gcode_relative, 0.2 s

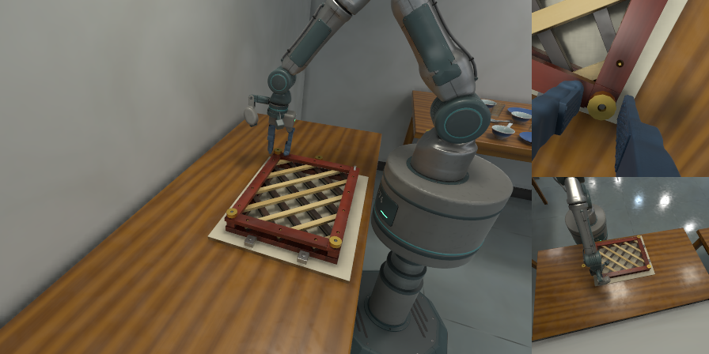R 526 -178 76, 9 -2 -100, 96 -25 9, 41. Base. Camera 585 742 576, -3 -83 -56, -100 3 2

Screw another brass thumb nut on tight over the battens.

G91 G1 X-1.0 Y7.8 Z-0.8 A0.1 B0.0 C22.7 S40.9
